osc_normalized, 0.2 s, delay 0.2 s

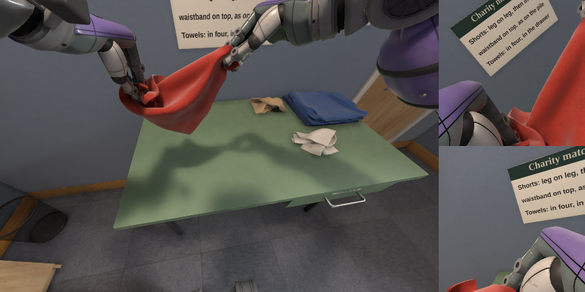R 485 -75 1151, 4 79 -61, 100 1 9, 0, tips 13 37 125, 23 49 125, 4 50 126, -13 47 122. L 481 101 1103, 20 -6 -98, -95 24 -21, 4, tips 10 -31 125, 21 -48 125, 3 -52 127, -13 -48 122. Base. Head -9 49. Camera 181 -12 1246, 65 -10 -75, -15 -99 0

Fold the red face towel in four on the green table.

[0.000, 0.001, 0.015, -0.007, 0.001, 0.000, 1.00, 0.000, 0.000, 0.000, 0.000, 0.000, 0.000, 0.000, 0.000, 0.000, 0.000, 0.000, 0.000, 0.000, 0.000, 0.000, 0.000, 0.000, 0.000, 0.46, -0.009, 0.169, 0.025, 0.009, -0.165, 0.016, -0.002, -0.138, 0.007, -0.004, -0.130, 0.011, 0.000, 0.000, 0.000, 0.000, 0.000]
